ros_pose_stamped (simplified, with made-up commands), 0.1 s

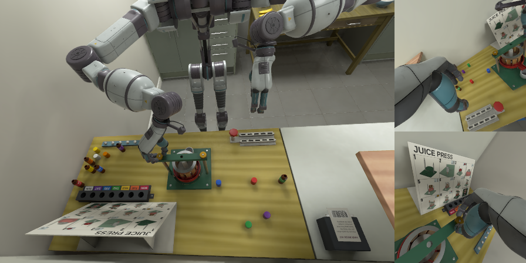R 708 -201 233, 0 1 -100, 51 -86 -1, 17, tips 21 39 153, 33 80 153, 9 73 154. L 547 206 350, 1 0 -100, -100 1 -1, 59, tips 21 -18 153, 34 -98 155, 9 -98 155. Base. Camera 1045 53 899, -55 -11 -82, -2 99 -13
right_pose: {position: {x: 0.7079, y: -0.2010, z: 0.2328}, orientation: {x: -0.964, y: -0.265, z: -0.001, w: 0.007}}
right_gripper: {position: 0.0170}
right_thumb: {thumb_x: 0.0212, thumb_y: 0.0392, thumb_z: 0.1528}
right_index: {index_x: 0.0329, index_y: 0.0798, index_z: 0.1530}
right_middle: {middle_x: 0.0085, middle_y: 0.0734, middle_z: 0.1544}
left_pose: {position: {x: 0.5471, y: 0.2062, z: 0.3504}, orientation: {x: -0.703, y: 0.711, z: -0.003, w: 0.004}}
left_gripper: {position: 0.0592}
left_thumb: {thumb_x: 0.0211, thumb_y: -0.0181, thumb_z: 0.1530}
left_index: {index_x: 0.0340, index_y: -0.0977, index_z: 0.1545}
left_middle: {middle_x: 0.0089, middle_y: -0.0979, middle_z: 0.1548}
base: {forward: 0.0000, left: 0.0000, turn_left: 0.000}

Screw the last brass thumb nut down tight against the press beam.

right_pose: {position: {x: 0.7120, y: -0.2010, z: 0.2328}, orientation: {x: -0.997, y: -0.076, z: 0.002, w: -0.002}}
right_gripper: {position: 0.0033}
right_thumb: {thumb_x: 0.0222, thumb_y: 0.0462, thumb_z: 0.1518}
right_index: {index_x: 0.0329, index_y: 0.0788, index_z: 0.1530}
right_middle: {middle_x: 0.0085, middle_y: 0.0704, middle_z: 0.1534}
left_pose: {position: {x: 0.5485, y: 0.2059, z: 0.3498}, orientation: {x: -0.703, y: 0.711, z: -0.003, w: 0.004}}
left_gripper: {position: 0.0593}
left_thumb: {thumb_x: 0.0212, thumb_y: -0.0179, thumb_z: 0.1530}
left_index: {index_x: 0.0340, index_y: -0.0978, index_z: 0.1545}
left_middle: {middle_x: 0.0088, middle_y: -0.0974, middle_z: 0.1547}
base: {forward: 0.0000, left: -0.0001, turn_left: 0.000}
